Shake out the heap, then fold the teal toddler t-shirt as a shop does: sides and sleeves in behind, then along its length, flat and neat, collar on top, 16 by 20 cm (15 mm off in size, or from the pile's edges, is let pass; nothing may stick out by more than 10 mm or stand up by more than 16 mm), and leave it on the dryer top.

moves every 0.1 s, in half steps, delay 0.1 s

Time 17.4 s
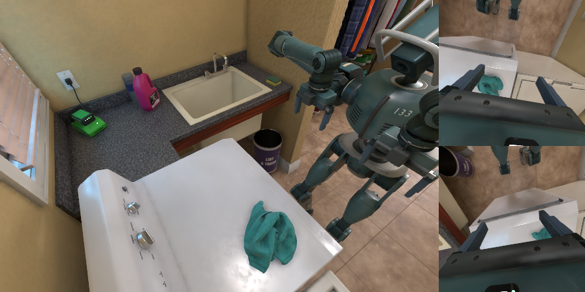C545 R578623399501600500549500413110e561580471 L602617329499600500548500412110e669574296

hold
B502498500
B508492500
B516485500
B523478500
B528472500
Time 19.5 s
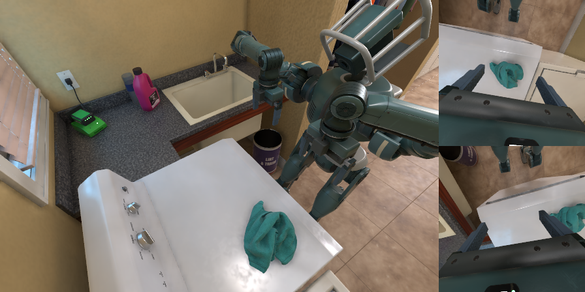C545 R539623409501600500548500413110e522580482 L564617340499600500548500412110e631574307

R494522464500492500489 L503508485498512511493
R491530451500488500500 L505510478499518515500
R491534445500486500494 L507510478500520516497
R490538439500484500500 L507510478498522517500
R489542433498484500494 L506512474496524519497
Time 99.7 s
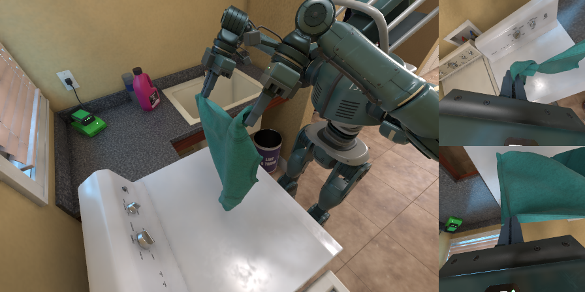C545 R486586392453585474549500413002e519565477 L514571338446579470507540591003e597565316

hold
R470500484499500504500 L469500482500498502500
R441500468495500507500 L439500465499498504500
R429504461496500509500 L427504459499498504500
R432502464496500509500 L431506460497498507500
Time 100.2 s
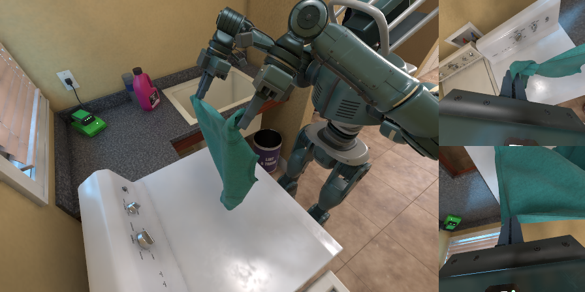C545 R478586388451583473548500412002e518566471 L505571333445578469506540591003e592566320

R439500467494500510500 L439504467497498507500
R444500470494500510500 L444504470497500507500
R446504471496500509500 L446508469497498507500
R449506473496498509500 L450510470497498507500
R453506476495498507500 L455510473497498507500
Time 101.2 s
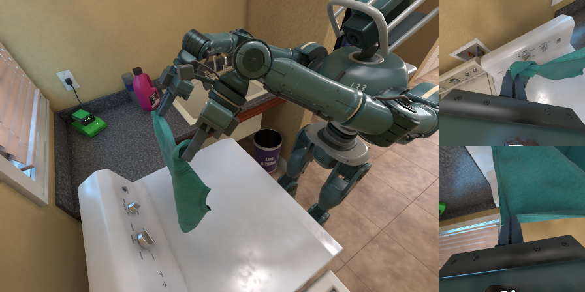C545 R451589374440573467548500413002e516572456 L479577319438571465498543590003e580571333

R477510489497500507500 L477516489499500506500
R481512490495500505500 L481518490497500507500
R486512491497500505500 L485518489497498507500
R488514492497500505500 L488518492499498506500
R491514496497500505500 L493520495499498506500
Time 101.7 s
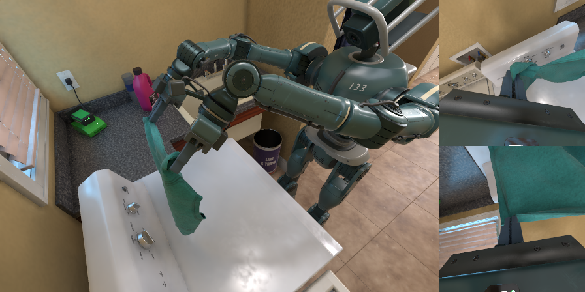C545 R445592371436569465548500412002e515575453 L473581316435567464495544590003e578574333

R494516499 L495522497499498504500
R500520500 L500524500501498504500
R505526503 L507530503502496502500
R509536504502500498500e495506513 L512538508504496499500
R512542506e496506517 L516542509506498499500
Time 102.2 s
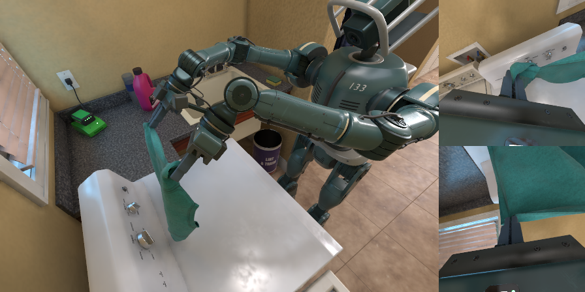C545 R445598371435567465548500412002e514577456 L473588316434565463491543590003e580578326

R514544507502498498500 L519546510506498499500
R516546509503498497500 L521548512505496497500
R519548512503500495500 L524548515505496497500
R522548514503500495500 L528550514505496495500
R526548515505500493500 L533552517507494494500
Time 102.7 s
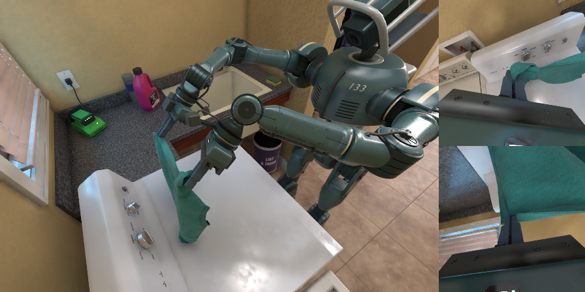C545 R449610373438570466548500412002e512580462 L479601319436568464490538592003e585584319

R531552518504500491500 L537556520508494492500
R536554521504500491500 L542558523510492491500
R540554522506500490500 L547560526510492490500
R545556525508500488500 L552562529510492490500
R547558526508500488500 L554562531512490489500
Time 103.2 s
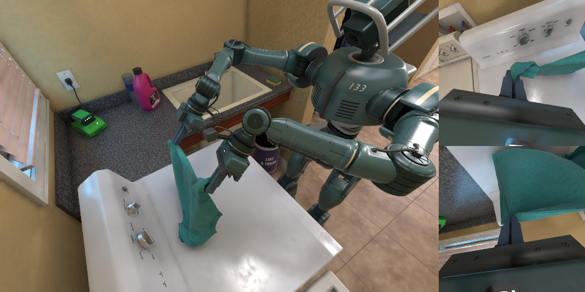C545 R459625378444577469548500412002e511584468 L490616325444575466486532594003e589590312

R549560528508500488500 L557564532512490489500
R552560529507498486500 L559564534511490487500
R554560531509498484500 L563564535513490487500
R557560532509500484500 L564564537513490487500
R559560532509500486500 L566564536513488487500
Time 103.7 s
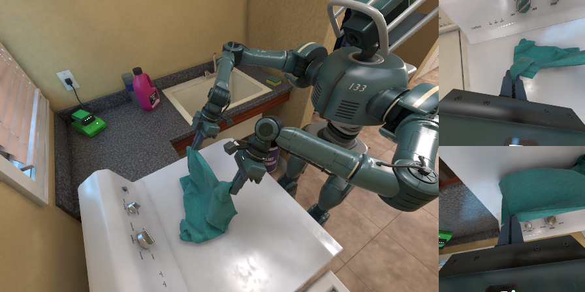C545 R473641386454585475549500413002e511588475 L506634334455584470480523595003e593597307

R559560534509500486500 L566566538513488487500
R559558534509500484500 L566564538513490487500
R559558534509500484500e500514518 L568562538515490486500
R559556532509500484500e500510510 L566560538515488486500
R557552532509500484500 L566560536513488487500
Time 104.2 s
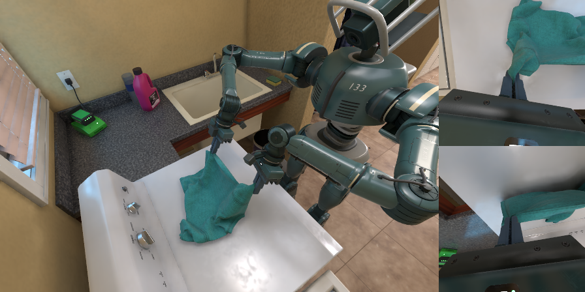C545 R489657395467592482548500412002e511592480 L525651344469592478473514595003e597605304

R557550532509500486500 L564558537513490487500
R556550530509500486500 L562554537514490489500
R552546529509498486500 L559552534512490489500
R549544528509498486500 L557550532512490489500
R545540527507500486500 L552546531512490489500
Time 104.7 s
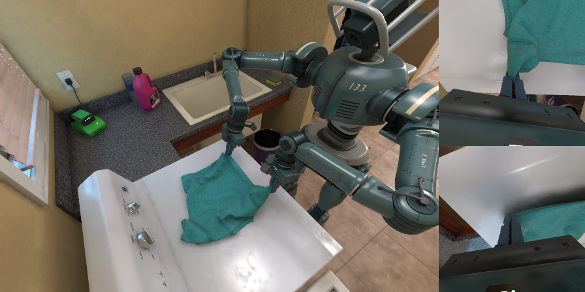C545 R504670404480597489549500413002e511597482 L542666353481597487465506593003e601614303

R545536525507500486500 L550542530512492489500
R540532522506500488500 L545538527510492490500
R535528519506500490500 L540534524510492490500e508516500
R531524518506500490500 L537530520508494490500
R528522516506500490500 L533528519506494490500
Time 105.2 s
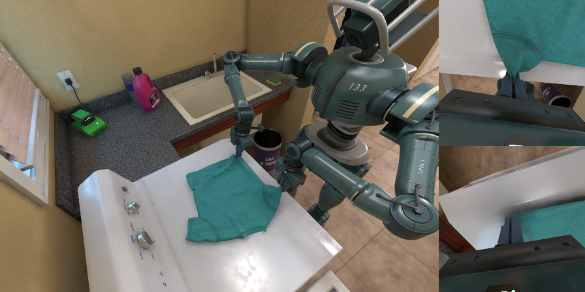C545 R515679409491599495548500412002e511601483 L554677360491600495458501591003e604620303

R526520515504500491500 L531526518504492491500
R524518513504500491500 L528524516505494493500
R522516514505500493500 L528522514505494493500
R519512510505500493500 L524518513505494493500
R512506506 L514510509
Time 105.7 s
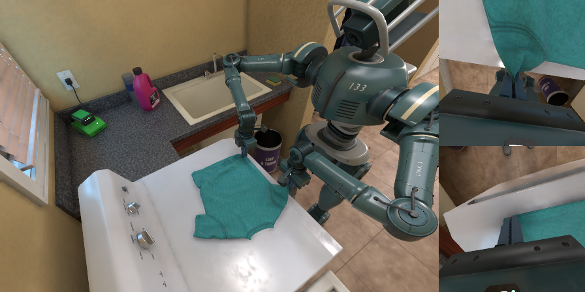C545 R522684413499600499548500412002e511604484 L562683365499600499452500588003e605625303

R502502502
hold
hold
L500498500500498500500
R500496500503498497500 L500492500502488502500
R500494500505498495500 L498486500507480503500
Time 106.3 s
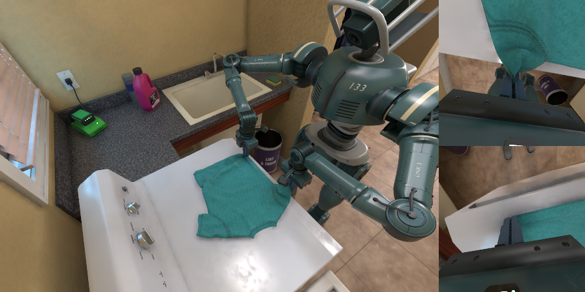C545 R522684414500600500548500412002e511604483 L563684366500600500450500587003e606625303

R500490498505500493500 L498482498507476505500
R500490500505500493500 L498480498507474503500
R498490500505500493500 L496480499507472503500
R498490498503500493500 L493478497507474503500
R495488497503500493500 L491476496507474503500
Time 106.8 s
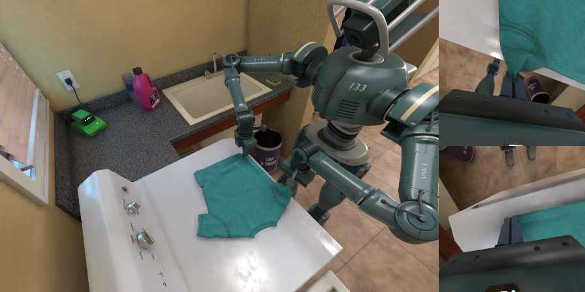C545 R522682414507600504548500412002e510603482 L562679365496600506431493572003e610624301

R495488497505502493500 L489476496508474500500
R495488497505500493500 L487476495508474500500
R493488497505500493500 L484474493508474500500
R491488498505500493500 L482474492508474500500
R491488496505502493500e497490488 L477474491508474500500
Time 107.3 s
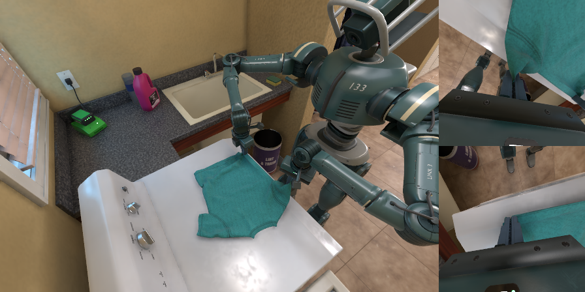C545 R521678413514599507548500412002e510602480 L559672364494599513416488553003e611623300

R488488494505500493500 L475476489508474500500
R488488492503500495500 L472476486508474500500
R486488493503500495500 L472478484508474500500
R484488493505500493500 L468480485508474498500
R484490491505500493500 L465482483508474498500
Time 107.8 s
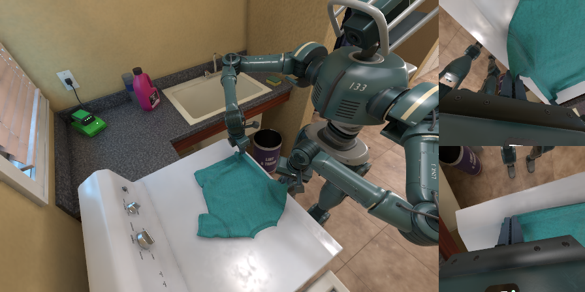C545 R517675411520597511547500412002e510601477 L552665360490598519406485530003e611621299

R484494491505502493500 L463484484508474498500
R484494491505502493500 L461486482510474498500
R482494492503500493500 L459488481510474500500
R482496492503500493500 L459492481510476498500
R482498492505500493500 L459496481510476498500
